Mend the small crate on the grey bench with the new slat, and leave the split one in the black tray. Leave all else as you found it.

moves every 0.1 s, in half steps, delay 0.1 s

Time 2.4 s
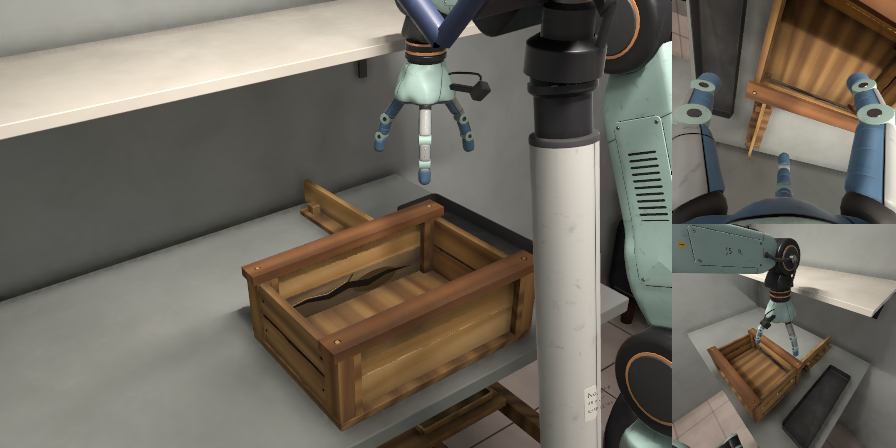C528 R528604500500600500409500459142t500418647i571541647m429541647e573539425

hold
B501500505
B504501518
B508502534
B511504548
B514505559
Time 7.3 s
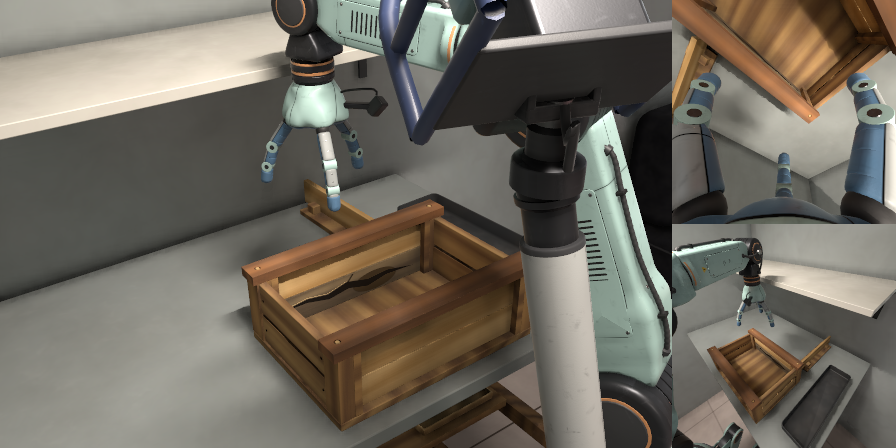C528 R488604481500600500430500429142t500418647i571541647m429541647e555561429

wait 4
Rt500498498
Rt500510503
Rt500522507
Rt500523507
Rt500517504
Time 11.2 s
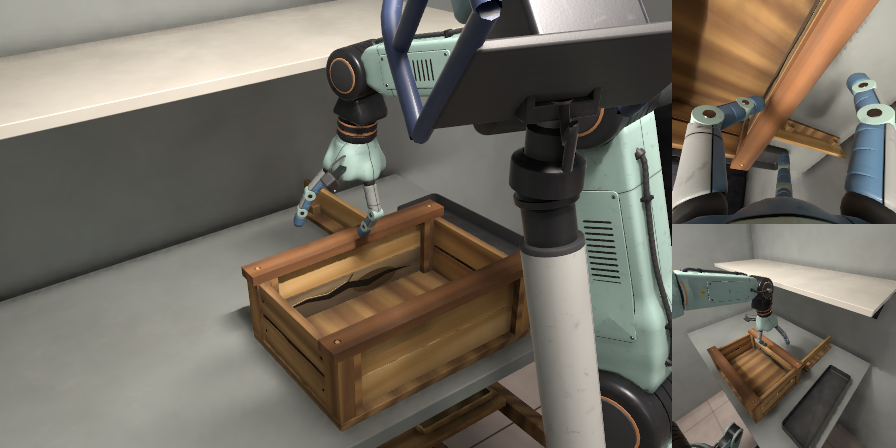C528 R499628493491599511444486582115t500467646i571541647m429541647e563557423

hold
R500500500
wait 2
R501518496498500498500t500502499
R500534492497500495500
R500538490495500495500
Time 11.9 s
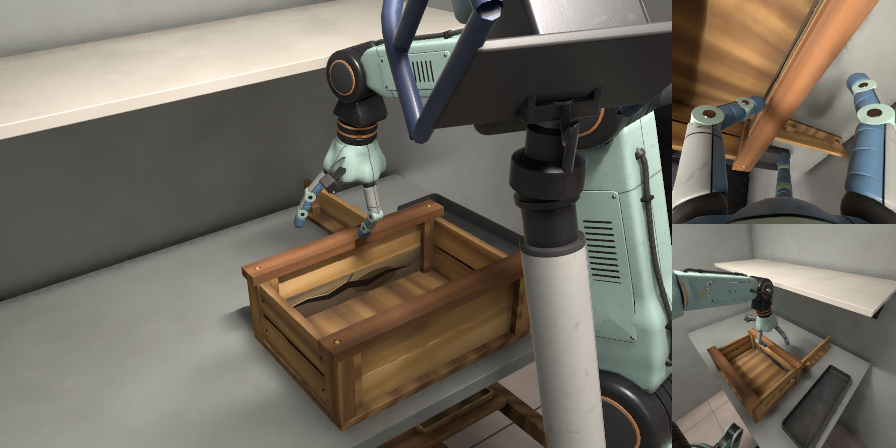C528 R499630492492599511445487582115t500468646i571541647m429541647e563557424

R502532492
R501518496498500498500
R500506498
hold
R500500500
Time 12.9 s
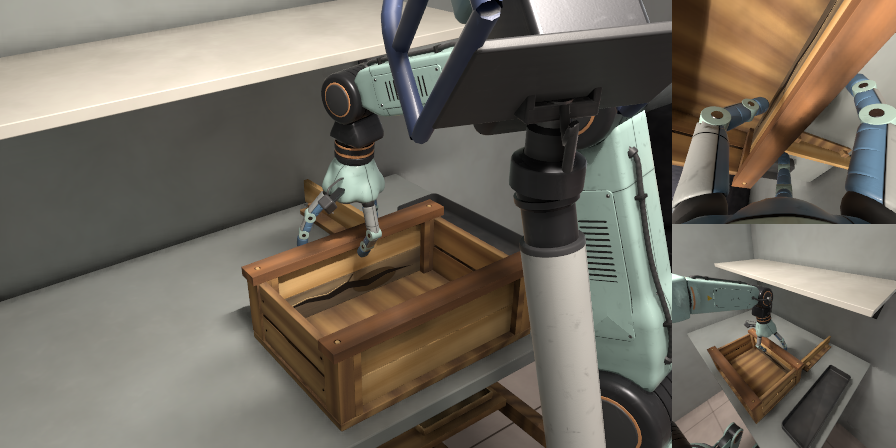C528 R499637491495600508445490583109t500472648i569540647m431540647e562558425

Rt500506501i497498501m503498501
Rt500507500
Rt500508499i497498500m503499500
Rt500508499m502499500
Rt500508498m502499500
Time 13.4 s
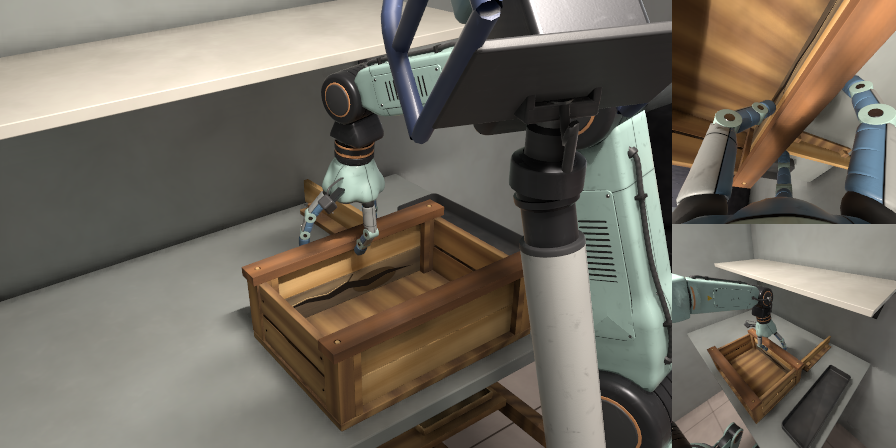C528 R499637491495600508445490583097t500482649i566538647m435538648e562558425

Rt500507498i497497500m503498500
Rt500508497i495496501
Rt500509497m503497500
Rt500510497m504496501
Rt500510496m505494501
Rt500511495
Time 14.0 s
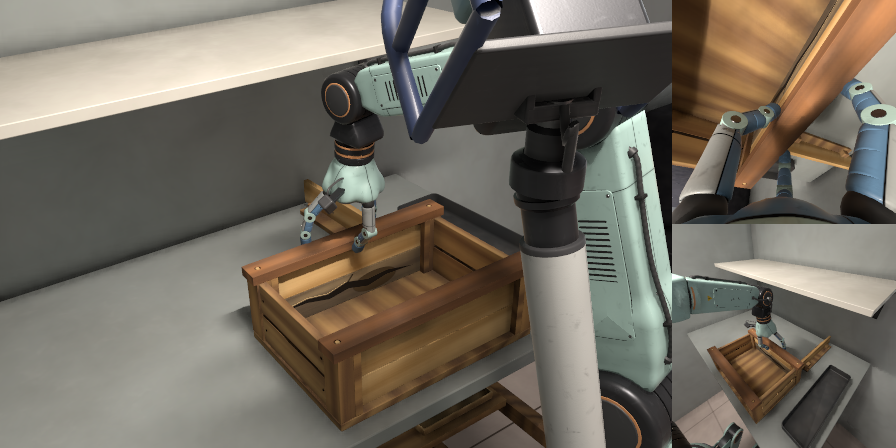C528 R499637491495600508445490583090t500487648i563538647m437538647e562558425

Rt500513493i498496501m504494501
hold
hold
R500490502
R500478502
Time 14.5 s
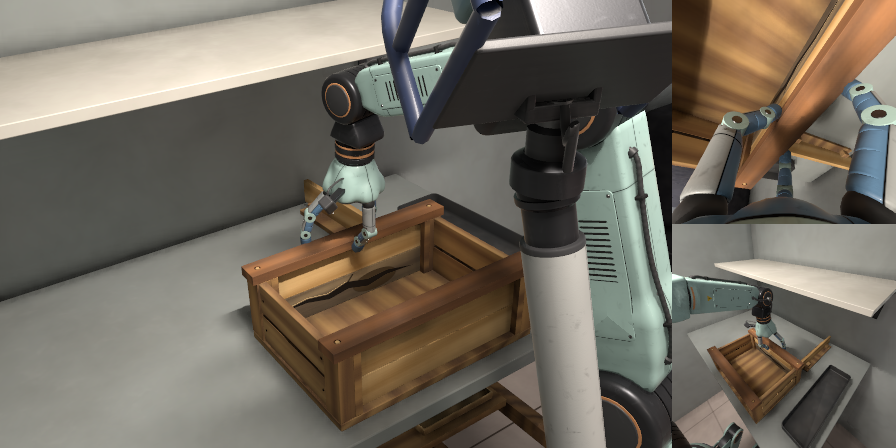C528 R499637491495600508445491583089t500489647i563539647m438538647e562558425

R500472502
R500470500
R504470493
R510472484
R522480468
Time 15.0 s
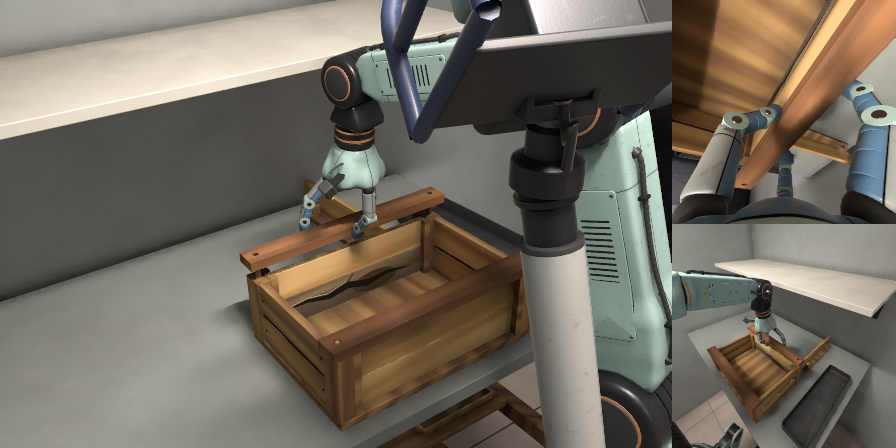C528 R500630490495600508445490583089t500489647i563540647m438538647e563558424

R534490450
R543500436
R549510429
R544514434
R538514443
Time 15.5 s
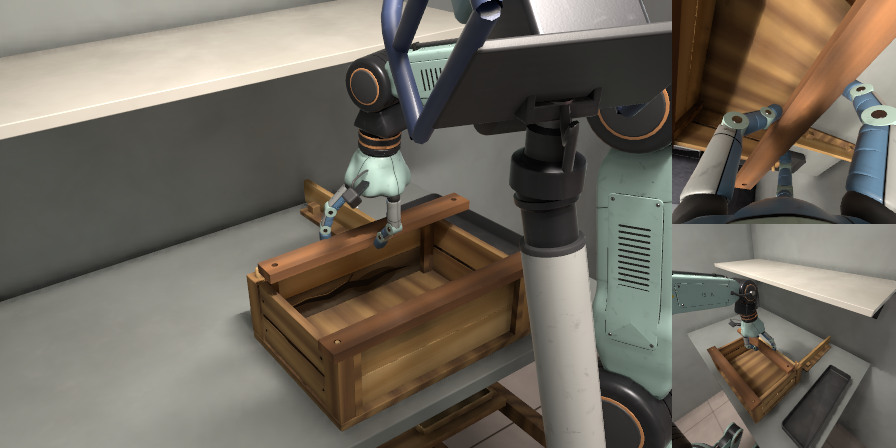C528 R509629476495599509445490583089t500489647i563540647m438538647e575555412

R528512459
R518508473
R509504486
R506502493
hold
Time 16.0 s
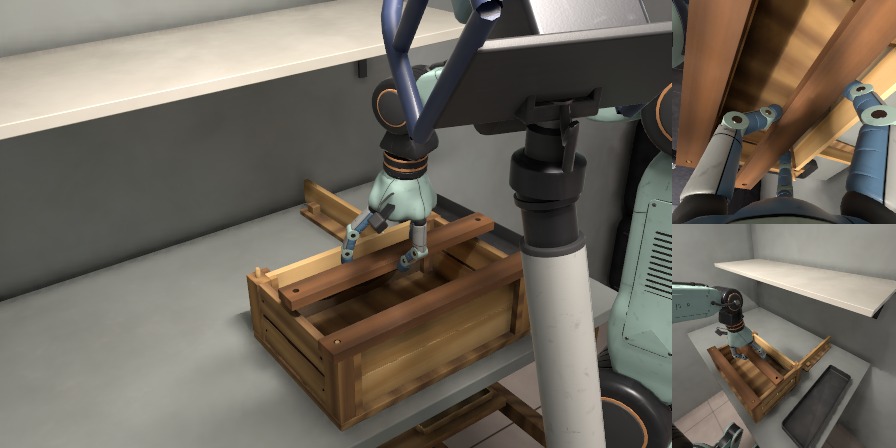C528 R516632466495600508445490583089t500489647i563540647m438538647e584554405

hold
hold
R498512502498498500500
R498524502
R498526502
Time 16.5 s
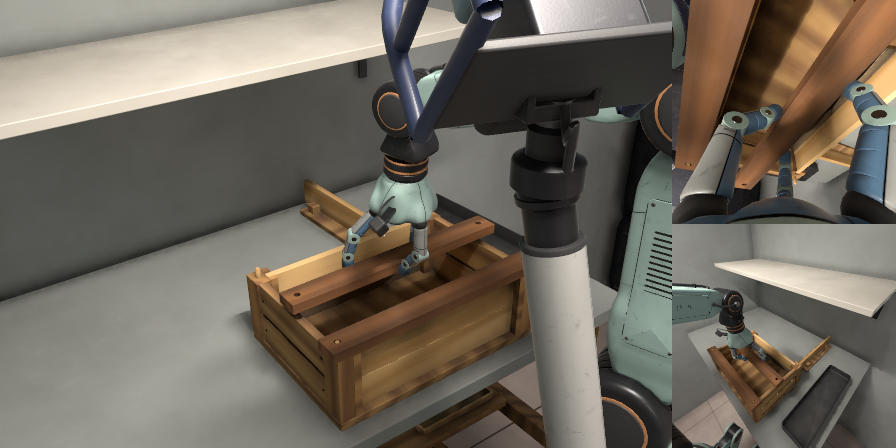C528 R516634466495600507444491582089t500489647i563540647m438538647e584554406

R498520502498500500500
hold
R500502500
hold
R500500500
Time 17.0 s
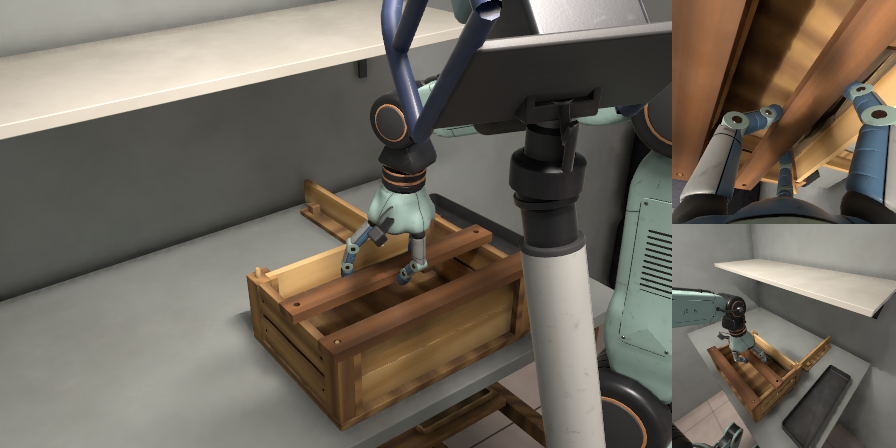C528 R516637466495600506444492582089t500490647i563540647m439539647e582554407

Rt500496499i498499502m502499502
Ri497498502m503498502
Rt500496499
Rt500496499i497498502m503498502
Rt500496499m502498502
Rt500496499i501500501m500499501
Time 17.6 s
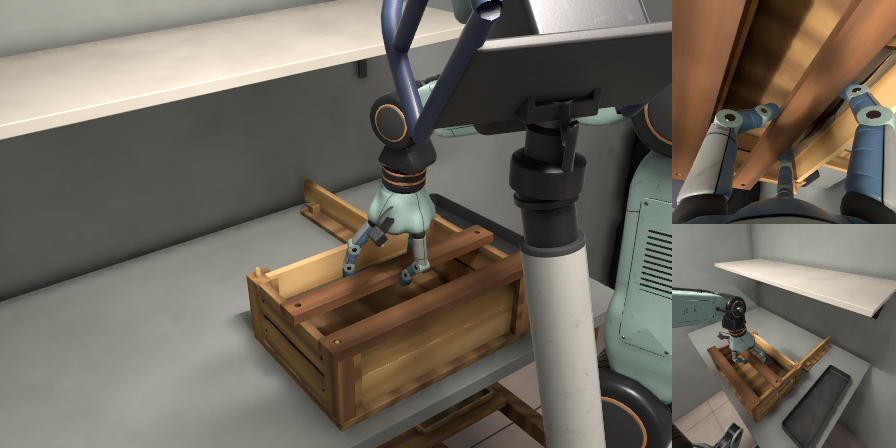C528 R516637466495600506444492582089t500484646i560539649m441537649e582554407

Rt500494499i505502499m496502499
Rt500493500i506503498m493504498
Rt500491501i506504498m492504498
Rt500490502i506502499
Rt500491502i505500499m495501499
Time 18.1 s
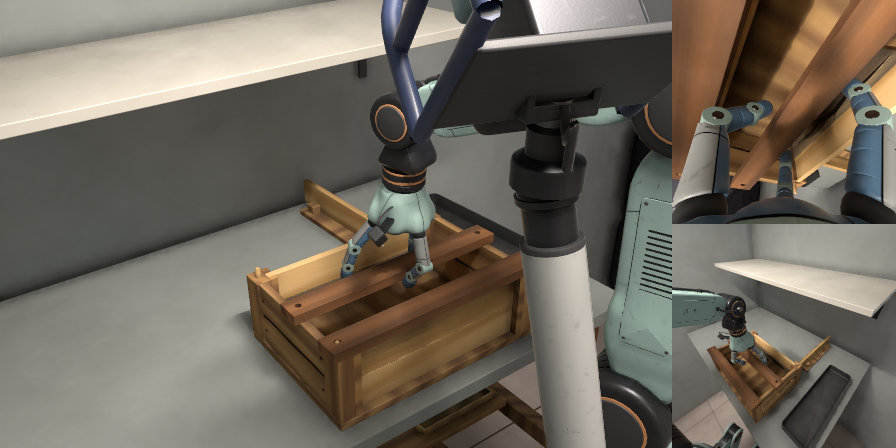C528 R516637466495600506444492582102t500475645i565541648m436540648e582554407

Rt500494501i504499499m495501499
Rm496500499
R500500500502500500500
R497492505504500501500
R493482511505500503500t500501499
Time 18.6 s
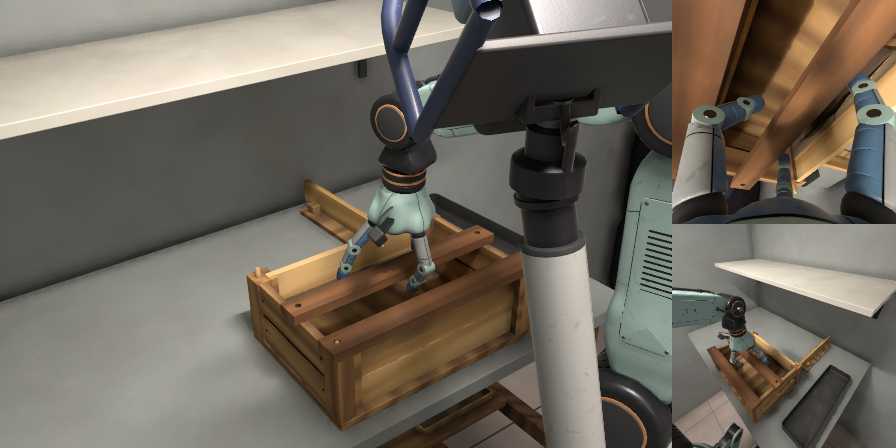C528 R515637466495600507444492582115t500467647i571542647m430541647e582554407

R491466510t500502499
R493456511t500502499
R484462525t500502499
R470472542i500499500
R457488564502500500500
